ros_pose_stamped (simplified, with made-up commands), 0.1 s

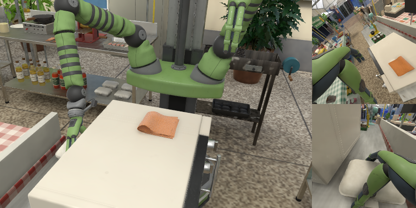R 657 -231 22, 9 43 -90, 99 -9 6, 117, tips 15 -27 141, 23 105 143, 6 105 144. L 667 238 537, 0 0 -100, -100 0 0, 118, tips 15 27 141, 23 -110 144, 6 -110 144. Camera 1397 217 722, -85 -20 -48, -26 97 5
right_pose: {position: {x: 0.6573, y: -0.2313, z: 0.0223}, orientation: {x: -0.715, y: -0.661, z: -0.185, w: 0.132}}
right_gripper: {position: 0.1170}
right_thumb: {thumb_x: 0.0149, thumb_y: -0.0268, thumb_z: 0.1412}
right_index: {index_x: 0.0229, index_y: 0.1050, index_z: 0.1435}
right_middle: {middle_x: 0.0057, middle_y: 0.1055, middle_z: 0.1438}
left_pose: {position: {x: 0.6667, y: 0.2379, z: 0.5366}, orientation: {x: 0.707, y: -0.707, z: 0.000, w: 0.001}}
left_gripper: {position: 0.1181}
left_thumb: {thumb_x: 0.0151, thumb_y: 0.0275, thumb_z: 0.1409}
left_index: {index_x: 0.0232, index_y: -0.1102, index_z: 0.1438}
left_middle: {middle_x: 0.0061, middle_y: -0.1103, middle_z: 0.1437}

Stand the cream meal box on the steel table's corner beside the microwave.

right_pose: {position: {x: 0.6574, y: -0.2316, z: 0.0224}, orientation: {x: -0.715, y: -0.661, z: -0.186, w: 0.131}}
right_gripper: {position: 0.1026}
right_thumb: {thumb_x: 0.0154, thumb_y: -0.0233, thumb_z: 0.1427}
right_index: {index_x: 0.0229, index_y: 0.1015, index_z: 0.1445}
right_middle: {middle_x: 0.0057, middle_y: 0.1035, middle_z: 0.1443}
left_pose: {position: {x: 0.6667, y: 0.2379, z: 0.5366}, orientation: {x: 0.707, y: -0.708, z: 0.000, w: 0.000}}
